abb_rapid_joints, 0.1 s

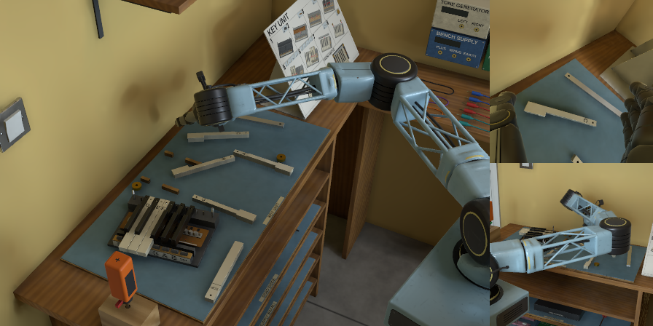R joints 36 87 91 97 -137 104 172, 900 -40 110, 53 -57 -62, -56 -79 24, 152, tips 0 -105 168, 30 103 170, 0 103 170, -30 103 171. Torso joints 445. Camera -124 1021 1223, 49 -57 -67, -76 -65 0
MoveAbsJ [36.3,86.6,91.0,96.5,-136.8,104.0,172.4], vmax, fine, tool0;
g_MoveTo 152.3;
Set_thumb [0.0,-105.5,168.1];
Set_index [30.3,103.3,170.0];
Set_middle [0.0,102.7,170.3];
Set_ring [-30.3,103.5,170.6];
Set_torso [444.6];

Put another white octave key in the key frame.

MoveAbsJ [35.9,92.4,94.5,97.0,-145.1,107.5,174.3], vmax, fine, tool0;
Set_thumb [0.0,-105.5,168.2];
Set_index [30.3,103.6,169.9];
Set_ring [-30.3,103.9,170.4];
